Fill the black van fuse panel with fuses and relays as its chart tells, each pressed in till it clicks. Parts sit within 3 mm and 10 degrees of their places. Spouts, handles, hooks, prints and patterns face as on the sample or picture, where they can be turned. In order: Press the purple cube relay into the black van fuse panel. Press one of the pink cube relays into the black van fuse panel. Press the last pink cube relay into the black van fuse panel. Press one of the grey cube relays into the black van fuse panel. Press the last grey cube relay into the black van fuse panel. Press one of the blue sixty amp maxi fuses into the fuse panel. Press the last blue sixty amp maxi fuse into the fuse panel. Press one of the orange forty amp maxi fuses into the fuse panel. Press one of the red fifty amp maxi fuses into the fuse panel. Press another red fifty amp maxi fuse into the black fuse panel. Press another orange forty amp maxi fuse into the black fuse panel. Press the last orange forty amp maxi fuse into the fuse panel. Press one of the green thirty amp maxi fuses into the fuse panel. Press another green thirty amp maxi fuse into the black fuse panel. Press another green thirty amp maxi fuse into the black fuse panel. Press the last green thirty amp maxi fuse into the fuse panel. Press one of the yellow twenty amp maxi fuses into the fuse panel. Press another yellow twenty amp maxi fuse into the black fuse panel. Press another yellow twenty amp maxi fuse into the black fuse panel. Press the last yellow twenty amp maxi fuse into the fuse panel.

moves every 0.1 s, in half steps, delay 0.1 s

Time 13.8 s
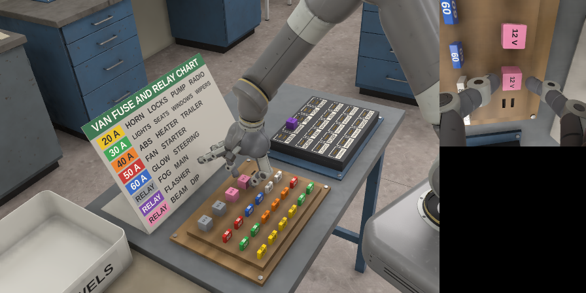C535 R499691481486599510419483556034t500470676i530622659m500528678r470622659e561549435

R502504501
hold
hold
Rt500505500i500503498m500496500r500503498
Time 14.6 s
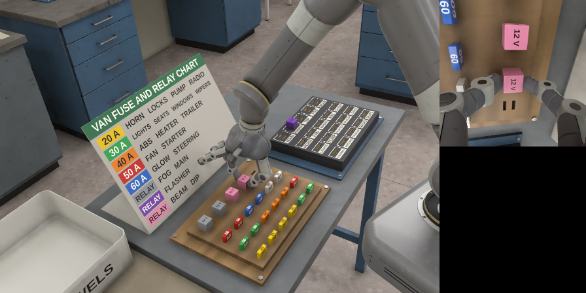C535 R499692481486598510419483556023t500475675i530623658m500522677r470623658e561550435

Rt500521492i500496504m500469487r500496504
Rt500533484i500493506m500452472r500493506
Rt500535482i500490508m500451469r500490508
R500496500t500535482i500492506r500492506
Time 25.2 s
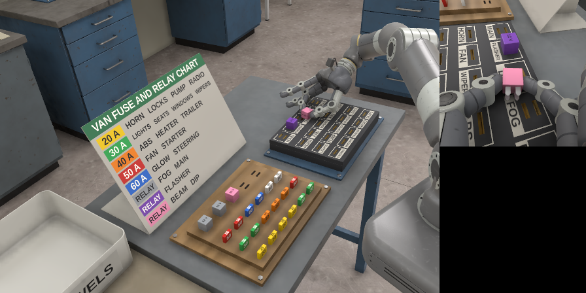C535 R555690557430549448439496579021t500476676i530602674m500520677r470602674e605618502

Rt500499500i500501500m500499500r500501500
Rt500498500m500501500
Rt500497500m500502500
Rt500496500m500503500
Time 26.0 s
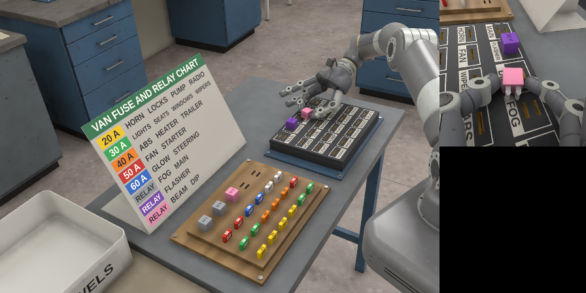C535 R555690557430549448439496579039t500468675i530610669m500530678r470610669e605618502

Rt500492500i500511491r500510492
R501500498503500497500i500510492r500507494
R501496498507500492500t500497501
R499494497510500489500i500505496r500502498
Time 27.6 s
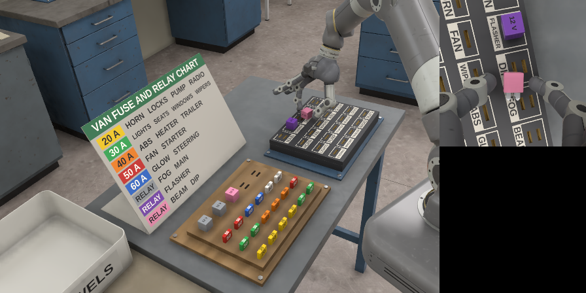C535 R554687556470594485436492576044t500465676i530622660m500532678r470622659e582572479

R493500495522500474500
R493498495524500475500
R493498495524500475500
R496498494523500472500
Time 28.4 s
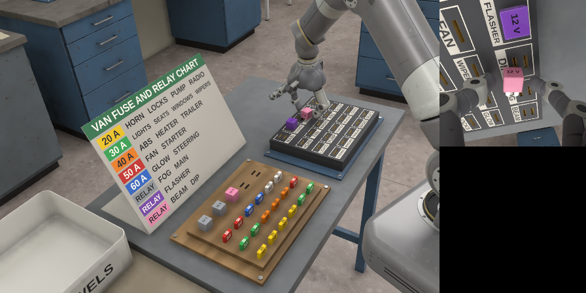C535 R552686555508598519433492574044t500465676i530622660m500532678r470622659e561563460

R494504494523500472500
R496504494523500472500
R495506496522500474500
R496508494522500474500
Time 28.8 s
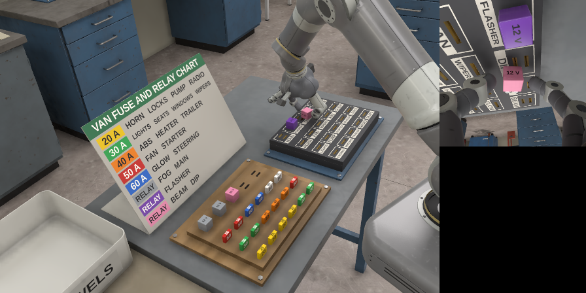C535 R552687554527590535431492572044t500465676i530622660m500532678r470622659e546567451

R495508496522500476500
R495508496518500481500
R499508497512500485500
R501504498508500490500
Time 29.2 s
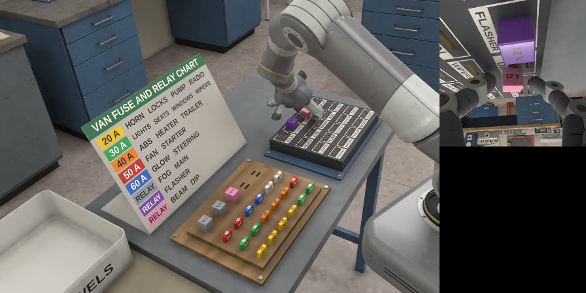C535 R551688554539579547430493571044t500465676i530622660m500532678r470622659e532575442

R500504500504500495500
hold
R502502501
hold
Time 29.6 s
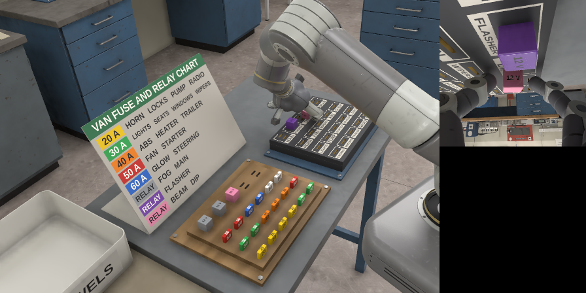C535 R551688554542576549430493571044t500465676i530622660m500532678r470622659e530577441

hold
R498500499500498500500
R496498499
hold
hold
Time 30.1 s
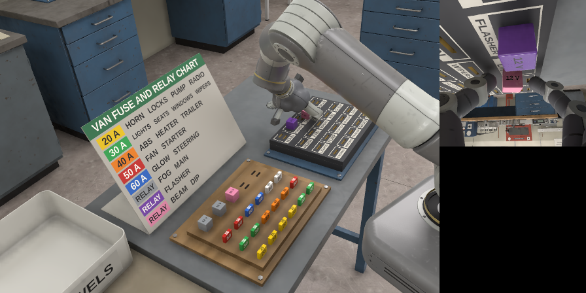C535 R550688553542576549429494571044t500465676i530622660m500532678r470622659e530576441

hold
Rt500509500i500503497m500492500r500503498
Rt500512500m500488500
Rt500512500m500488500
Rt500505500m500496500
Rt500505498i500502498m500492497r500499501
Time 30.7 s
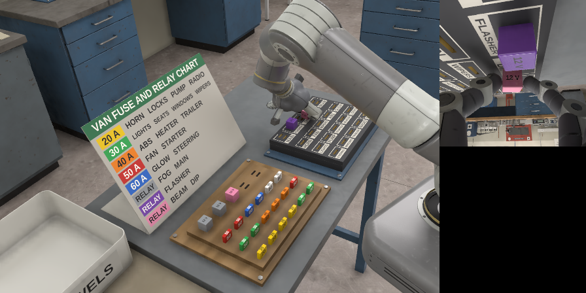C535 R550688553542576549429493571024t500475676i530621660m500523678r470624657e530576441

Rt500511496i500499501m500482493r500493506
Rt500518492i500495504m500472487
Rt500518493i500493505r500492506
R500496500t500519492i500492506m500473488r500492506
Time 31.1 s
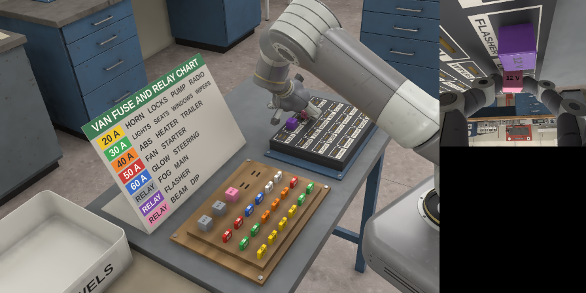C535 R550688553542577549429493571021t500477675i530618663m500521677r470619662e530576441

R500492500t500518493i500492506r500492506
R500484500i500492505r500492505
R502478501r500492505
R502478501499502502500i500497502r500492505
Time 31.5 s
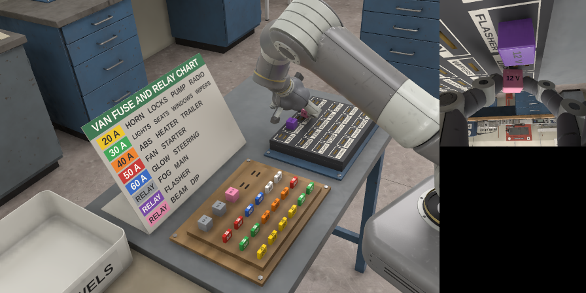C535 R550685553542576549429493570021t500477675i530608670m500521677r470609669e531574440

R500486500499504508500i500495503r500492505
R499492502499508515500i500494503r500492505
R504492501499512519500i500497502r500493503
R503486503499516525500i500498501
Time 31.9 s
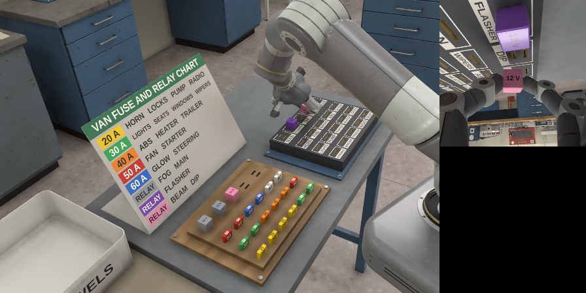C535 R550683554538580547433489574021t500477675i530601674m500521677r470600674e536570441

R505484504498518529500i500498501
R506482506498518529500i500499500r500497501
R507482509497518531500i500499500r500498501
R510484514497518531500i500498500
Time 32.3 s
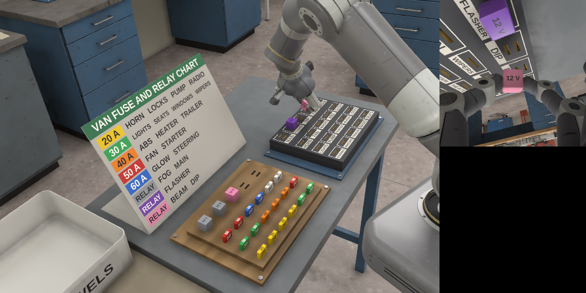C535 R551679555526587542448476582021t500477675i530600674m500521677r470596676e547563446

R514484520497518531500
R517488523497518531500i500496502m500473489
R520494526497518531500
R519498528497518531500
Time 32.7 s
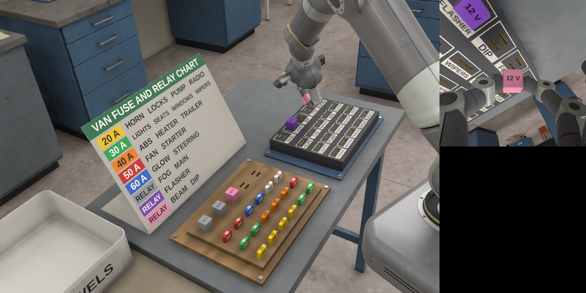C535 R554677559511592538467468589021t500477675i530597675m500521677r470595676e559558452

R521500531497518531500
R521498531497518531500e549498530
R521498529497518531500e549500530
R520500526497518531500e553500530
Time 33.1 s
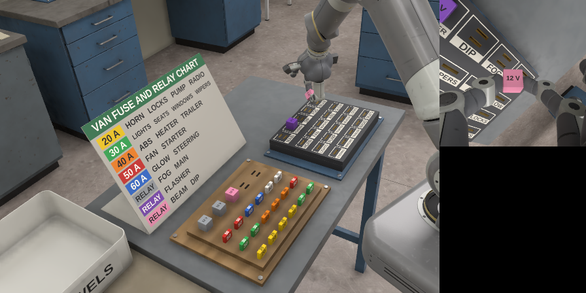C535 R558677566495593535488464593021t500477675i530596676m500521677r470595676e570558459

R520500526500518530500e556500529
R519502524500518530500
R517502523497518531500
R516506521497518531500
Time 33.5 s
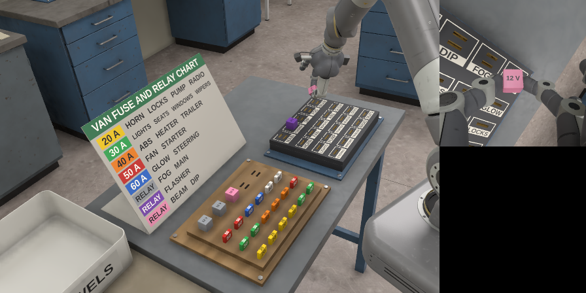C535 R562677571479591536510465593021t500477675i530596676m500521677r470595676e582559465

R515510518499518532500
R512512515499518532500
R510514512497518531500
R509516510497518531500
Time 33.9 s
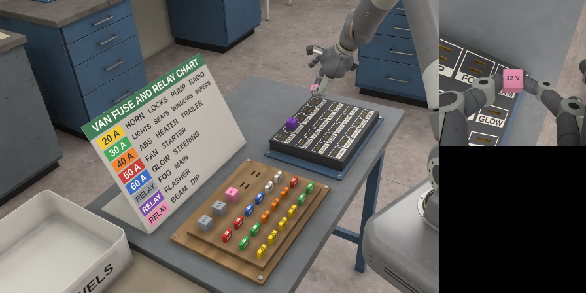C535 R565679575463584539530471591021t500477675i530596676m500521677r470595676e593561470

R507514505498518529500
R506514502498518529500
R502514501499518532500
R503512499499518532500
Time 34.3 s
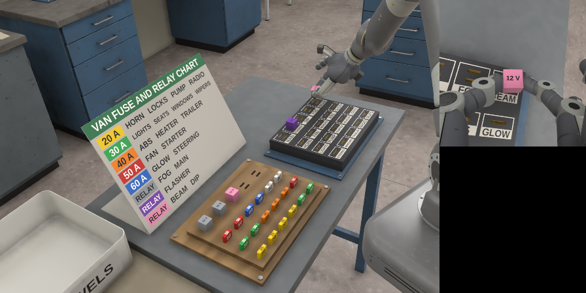C535 R565682577451575544548481585021t500477675i530596676m500521677r470595676e605564474

R504508499499516527500
R503508499499514521500
R500506500498510516500
R500504500498506510500
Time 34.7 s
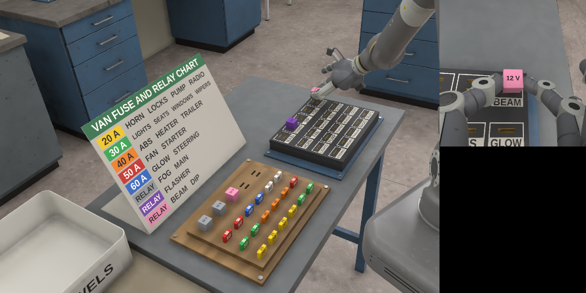C535 R566683577444566550561492579021t500477675i530596676m500521677r470595676e612566475

R500502500501502504500
hold
hold
hold
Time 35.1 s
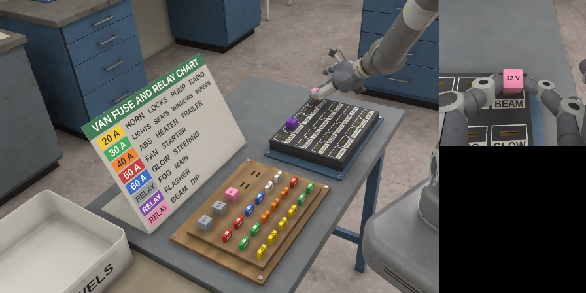C535 R566684577442564551562494578021t500477675i530596676m500521677r470595676e613566476

R499500497
R500500494497502501500
R500502494496504501500
R499504497498502499500
R498508499
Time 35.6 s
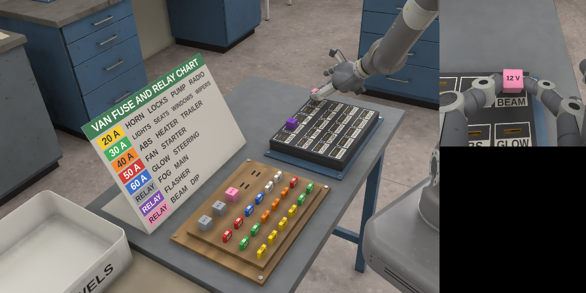C535 R566684576443565550564496577021t500477675i530596676m500521677r470595676e612566475

R500508500
R500508500
R500508500
R500508500
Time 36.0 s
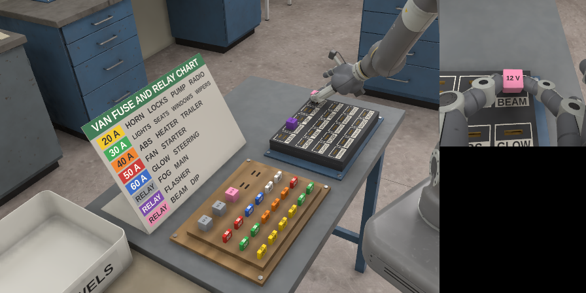C535 R566686576443565551563496577021t500477675i530596676m500521677r470595676e613567476

R500510500
R500512500
R500500500
hold
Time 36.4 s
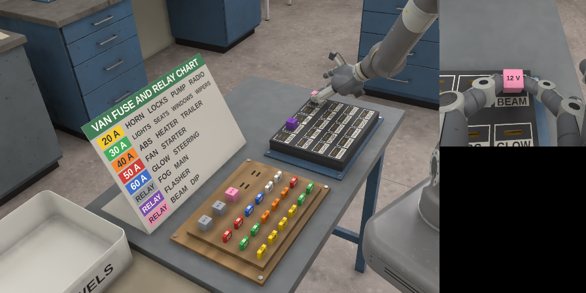C535 R566686576443565551563496577021t500477675i530596676m500521677r470595676e613567476

hold
hold
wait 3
R499502502
R501504503
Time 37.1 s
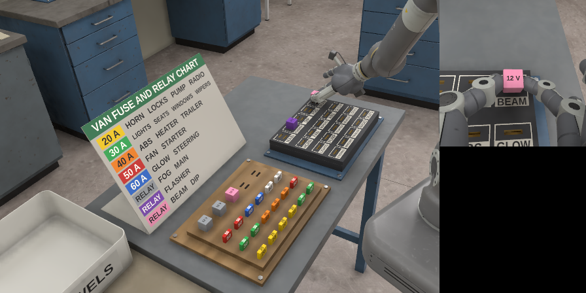C535 R566686576443565550563496577021t500477675i530596676m500521677r470595676e613567476

R501506503
R501508503
R499510502
R500512500
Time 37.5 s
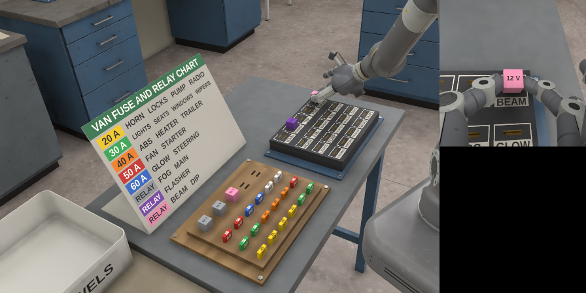C535 R566686576443565550563496577021t500477675i530596676m500521677r470595676e613568477

R500514500
hold
hold
R499516502
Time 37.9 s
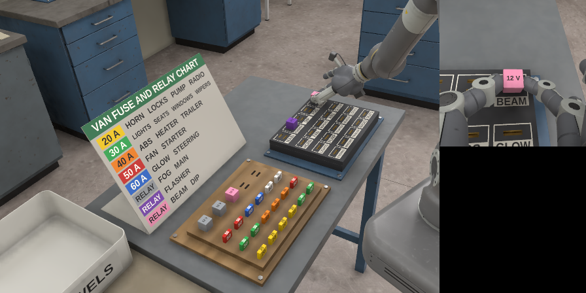C535 R566687576443564551563496577021t500477675i530596676m500521677r470595676e613568477

R499520502t500527488i500501499m500460479r500502499
R500526500t500534483i500500499m500451470r500501500
R500534500m500450469
R500538500t500534483i500499500r500499500
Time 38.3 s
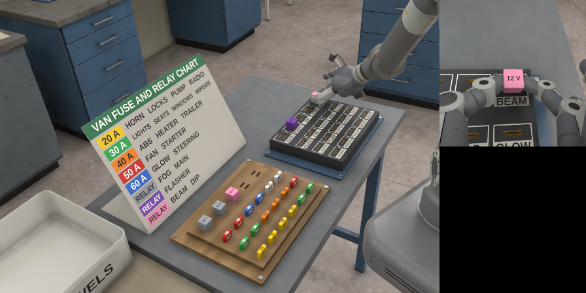C535 R566688576442564551563495577019t500478674i530596676m500521677r470596676e613569478

R502536501
R502536501
R502534501
R502522501
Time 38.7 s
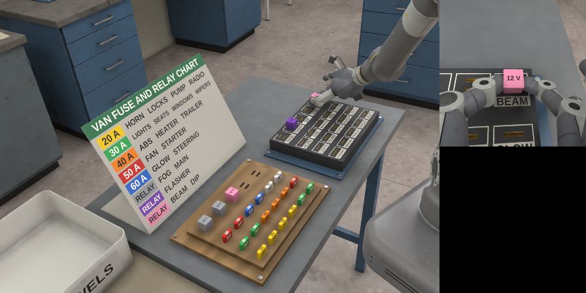C535 R565689576442563551563495577019t500478674i530595676m500521676r470594676e614570478

R502510501
R502504501
R502500501
R502500501
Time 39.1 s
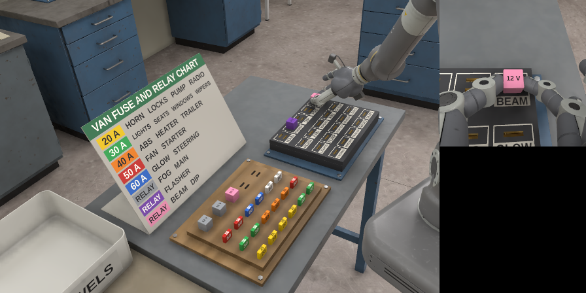C535 R566689576443565551563495577019t500478674i530595676m500521677r470595676e613569478

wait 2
Rt500518493m500472488
Rt500501500m500499500
Rt500499500m500501500
Rt500498500m500502500
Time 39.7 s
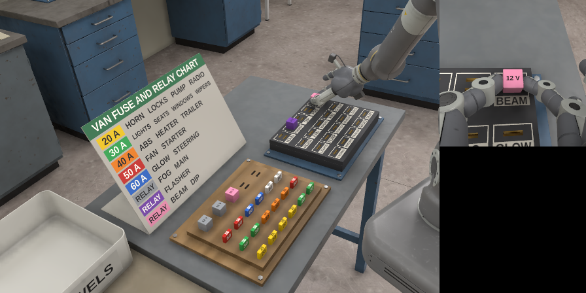C535 R566689576443565550563496577024t500475675i530595676m500523677r470595676e613569478

Rt500497500m500503500
Ri500502499r500502499
Rt500498499
hold
R498494499
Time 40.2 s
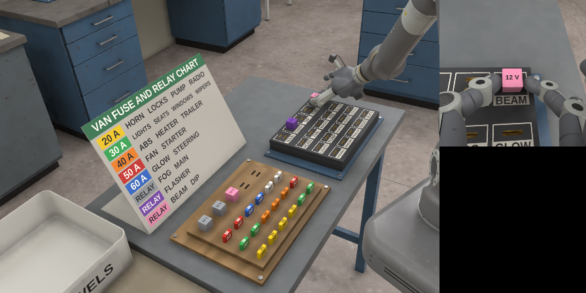C535 R566689576443565550563496577029t500473675i530596675m500525677r470596675e613569478

R498488499t500499500i500512494m500501500r500512494
R500476500t500498501i500516491m500502500r500516491
R500464500i500521487r500521487
R495454492501498498500i500517488r500518488
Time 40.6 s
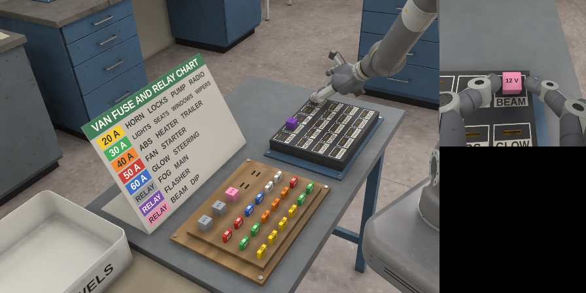C535 R566684576443565551563496577032t500471675i530611667m500526677r470610667e612566475

R483450477501494496500i500513491m500501501r500513491
R472460460501488492500r500507494
R462478448502482488500i500504497
R457494442503478486500r500501499
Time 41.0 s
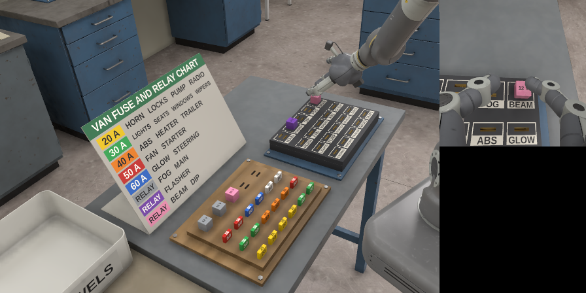C535 R560675568443567547556491582033t500471675i530624658m500528678r470621660e608558467

R456500439504476484500r500505496
R457500437504474484500r500505496
R457500437504472484500
R457502437504472484500
